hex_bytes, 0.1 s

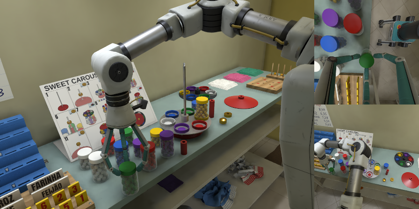R -113 438 549, 0 100 0, 23 0 -97, 50, tips 0 -30 200, 28 16 199, -28 16 199. Base. Camera 527, -3 41 91, 100 6 0

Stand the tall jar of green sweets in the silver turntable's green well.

800800800800800800C288008008007EE7F7800800800800800800800
